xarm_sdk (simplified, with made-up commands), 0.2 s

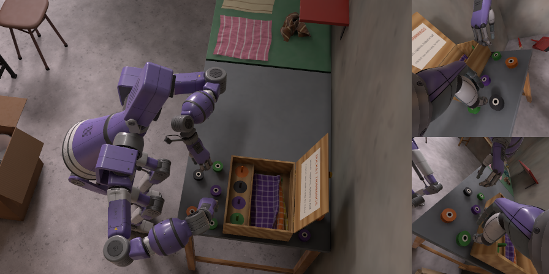R 437 -276 895, 18 -1 -98, 3 100 0, 25, tips 15 27 124, 21 67 125, 4 66 125, -12 67 122. L 368 -66 891, 1 0 -100, -77 64 -1, 24, tips 15 -28 124, 21 -67 126, 4 -66 125, -12 -67 121. Base. Camera 524 -868 2583, -7 49 -87, 99 14 -1
right.set_servo_cartesian([437.3, -276.2, 894.6, -179.9, 10.1, 178.3])
right.set_gripper_position(217)
right.move_thumb(15.1, 26.9, 124.5)
right.move_index(21.2, 66.8, 125.4)
right.move_middle(3.8, 66.0, 125.1)
right.move_ring(-12.4, 67.3, 121.5)
left.set_servo_cartesian([368.0, -65.6, 891.0, -179.6, 0.0, -129.8])
left.set_gripper_position(210)
left.move_thumb(14.9, -27.7, 124.4)
left.move_index(20.7, -66.5, 125.5)
left.move_middle(3.9, -66.3, 125.4)
left.move_ring(-12.5, -67.0, 121.4)
base.move(0.0, 0.0, 0.0)

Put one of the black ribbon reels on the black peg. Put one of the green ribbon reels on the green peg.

right.set_servo_cartesian([435.9, -275.9, 883.1, -179.9, 10.0, 178.1])
right.move_thumb(15.1, 26.9, 124.4)
right.move_index(21.1, 67.1, 125.7)
right.move_ring(-12.4, 66.7, 122.0)
left.set_servo_cartesian([365.0, -65.6, 881.8, -179.7, 0.0, -129.8])
left.set_gripper_position(212)
left.move_thumb(14.8, -27.0, 124.6)
left.move_index(20.9, -67.2, 125.7)
left.move_middle(3.9, -66.0, 125.3)
left.move_ring(-12.5, -66.8, 121.2)
